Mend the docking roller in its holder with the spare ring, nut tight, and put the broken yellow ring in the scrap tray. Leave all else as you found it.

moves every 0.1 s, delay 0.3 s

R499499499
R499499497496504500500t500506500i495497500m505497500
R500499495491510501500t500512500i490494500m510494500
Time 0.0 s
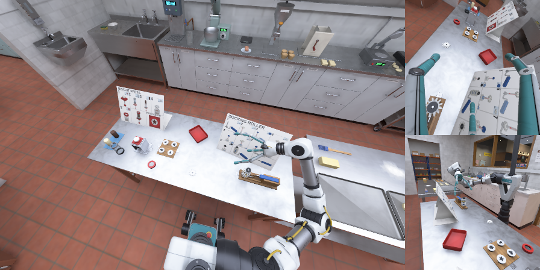C556 R557679344431564534544499590175t500404700i583548700m417548700e630687253

R500499491483518502500t500512500i490494500m510494500
R501500488477526504500t500511500i491495500m509495500
R502501486473532505500t500511500i490495500m510495500
R502501485472536505500t500511500i490495500m510495500
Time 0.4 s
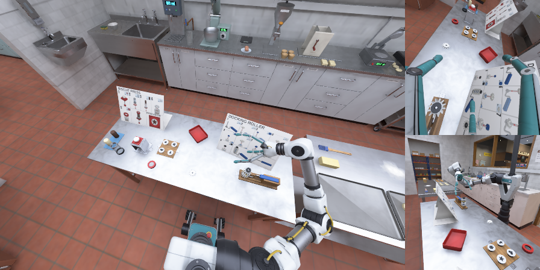C556 R558679343433566535550505586161t500413700i575543700m425543700e631686253

R502501485472538506500t500511500i491495500m509495500
R502501485473539506500t500511500i491494500m509494500
R502502484474540506500t500511500i491494500m509494500
R502502484476541506500t500511500i490494500m510494500
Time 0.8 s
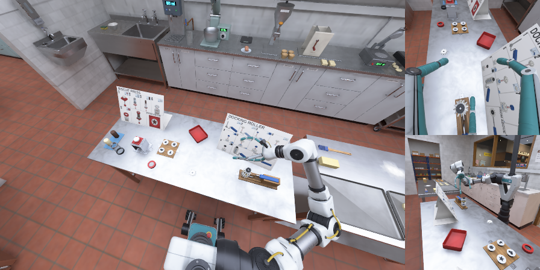C556 R559680339443573536577532556133t500427700i563537700m437537700e633681250

R502502485478543506500t500511500i490494500m510495500
R502503485479543507500t500511500i490494500m510494500
R502503485481544507500t500511500i490494500m510494500
R502503485482544507500t500501500i498499500m501499500
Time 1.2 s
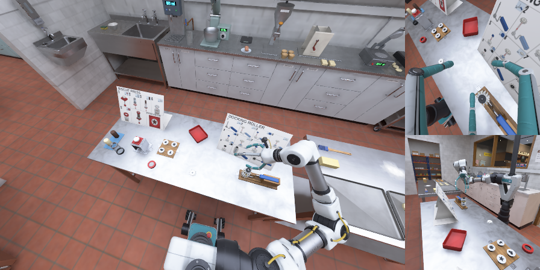C556 R561682334455581538588548502106t500442700i552530700m448530700e636675248

R502503485484545507500t500516498i481489497m519489497
R501504485486545508500t500503500i498499500m502499500
R501504485488546508500t500512498i485492498m515492498
R502504485489546508500t500496501i505503501m495503501
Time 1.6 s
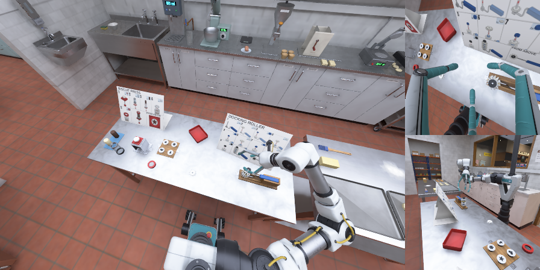C556 R563684329468586539570549448085t500451700i543524700m457525700e637671247

R501505486490547508500t500496500i504502500
R501506486492547508500t500494501m493504501
R501506486494547508500
R501506486496547508500e502487499
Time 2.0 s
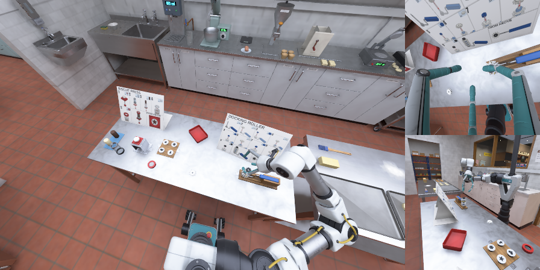C556 R565686324481590540526544414065t500460699i533519699m467519699e637668248

R501507487498547508500e502484498
R501508487500547508500e503481496
R500507489501542508500e502485498
R500506491502535507500e502484496
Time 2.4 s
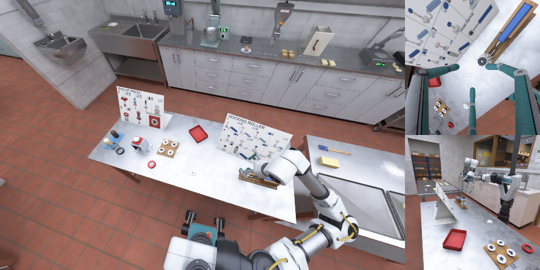C556 R567688320495591541471538412075t500456699i538522699m462522699e636665250

R500504494501524505500e502489496
Re502491494
hold
R498499499500501500500
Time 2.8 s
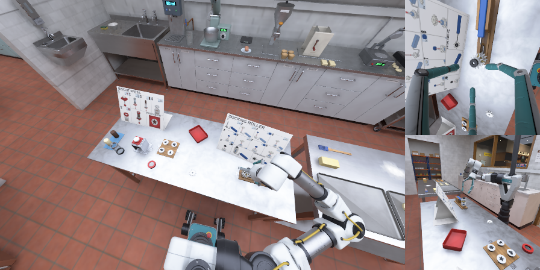C556 R569691316507591542431535437075t500456699i538522699m462522699e637659251

hold
hold
R500501502498508504500
R502504505496518508500
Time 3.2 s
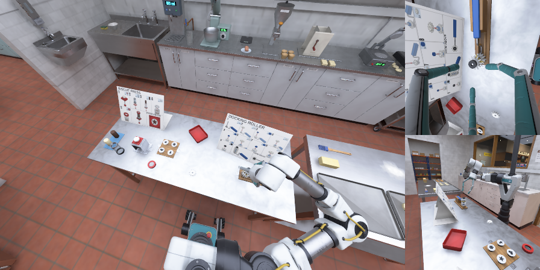C556 R569692316509591541426534442075t500456699i538522699m462522699e637657251

R504509510492531514500e498501504
R505512513489542517500e497499507
R506515515486552519500e496496509
R506517515485558518500e495497511
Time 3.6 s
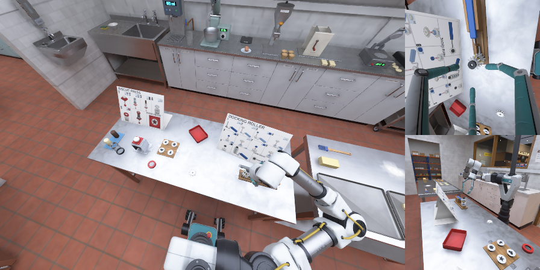C556 R570693317508592537417527451075t500456699i538522699m462522699e636657252

R506519514485558514500e494500513
R505518512485554511500e495497511
R503515508487544507500e496497509
R502510505491533504500
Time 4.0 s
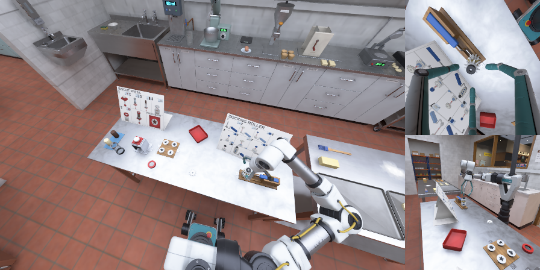C556 R572699321504598517400503507075t500456699i538522699m462522699e635656256

R500505502495520502500
hold
hold
hold
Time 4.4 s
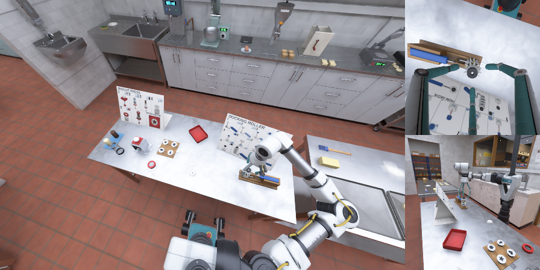C556 R573704322500600501416499555075t500456699i538522699m462522699e633655260

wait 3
R498498499
hold
hold
R498503498t500506500i495498500m505497500
R499508497t500511500i490495500m510494500
R499508497t500512500i490494500m510494500
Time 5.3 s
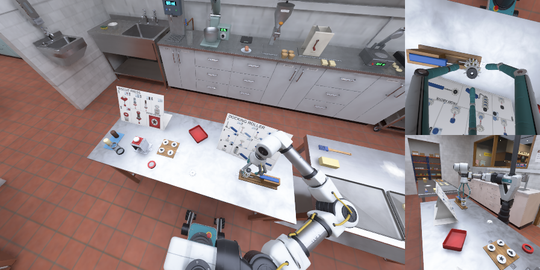C556 R573705322500600500419500559075t500456699i538522699m462522699e632655260

Rt500512500i490494500m510494500
R499500499500500499500t500512500i490494500m510494500
Rt500512500i490494500m510494500
Rt500512500i490495500m510494500
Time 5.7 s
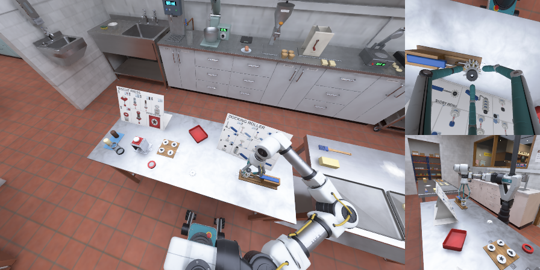C556 R573707322500600500419499559053t500467700i529517699m471517700e633656260

R499499500500499500500t500505500i492495500m504498500
R498499500500494500500t500500499i496498501m501500500
R498499499500488500500t500505498i497498499m505497498
R498499499500483500500t500512496i489494495m514492495
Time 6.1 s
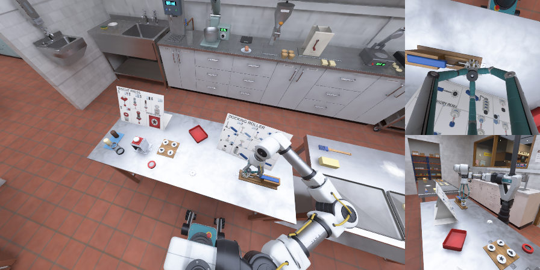C556 R573707322500600500419500559027t500481700i517510699m482510700e633656260

R499499499500482500500t500517495i484491493m519489493
R499498500500481500500i485490494m519490493
R499498500500481500500i486488494m521490492
R498498500500481500500t500517495i485485493m525490491
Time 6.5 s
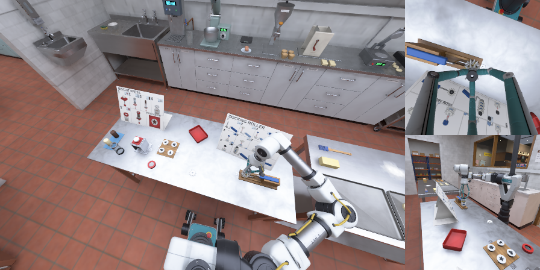C556 R573707322500600500411500547024t500482699i514510699m482509700e632656260

R498498499500481500500t500519494i484483492m528490490
R498498499500481500500t500520493i484481491m531491489
R498498500500481500500i485480491m531493489
R498498500501481500500i486478491m532495489
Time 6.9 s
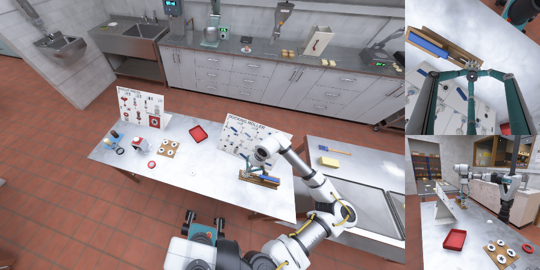C556 R573707322500600500403500526024t500482699i512512698m480506699e632657260

R498498500501481500500
R498498500500480500500i487477491m533496489
R498498500500480500500
R498498499500481500500
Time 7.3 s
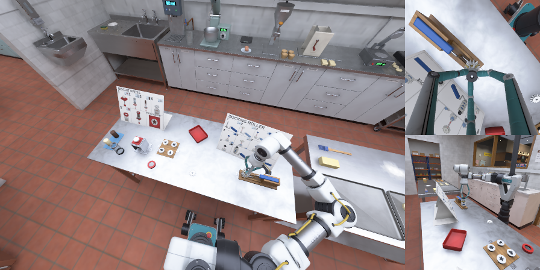C556 R573707322500600500400500504024t500482699i511512698m480506699e632657260

R498498498500481500500t499513497i480492494m510488496e502498496
R499498497500481500500t500515496i475495492m508484495
R499498497500480500500t500517495i470493490m510482494
R499499498500474500500t500520493i469490488m515481491
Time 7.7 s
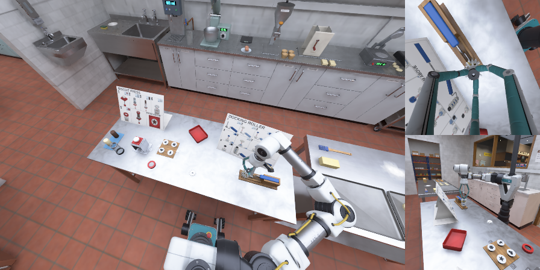C556 R573707322500600500402500481024t500483698i522503699m493515698e632657260

R499499499500465500500i472488489m519483491
R498498499500451500500m521484490
R498498499500440500500t500517495i480487492m520488492
R498498499500433500500t500514496i485488494m517491494
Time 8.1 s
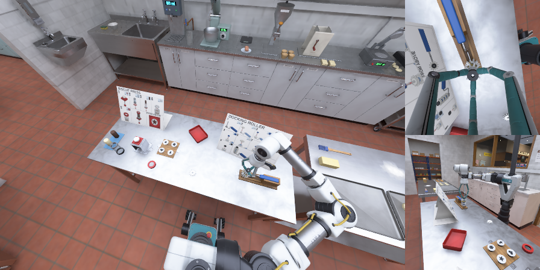C556 R573707322500600500411500455023t500483699i516509699m485510699e632657260

R498498499501430500500t500516495i482487492m520490492e500500499
R498498499501429500500t500514496i484489494m517490494
R499498499501429500500t500516495i480488492m518488492
R499498499500429500500t500518494i478487491m521487491
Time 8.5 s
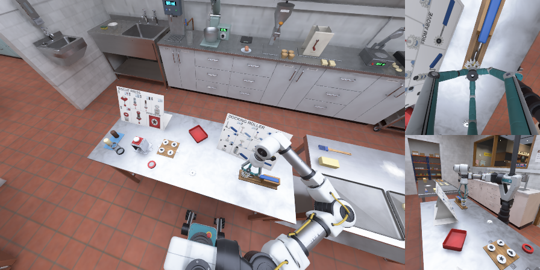C556 R573707322500600500461500408023t500482699i516509699m484509699e632658260

R499499499500429500500t500520493i476486489m523485490
R499498500500429500500t500517495i480487492m520488492e501500498
R499498499500429500500t500518494i477486490m523486490
R499498499501429500500t500516495i480487492m521488492
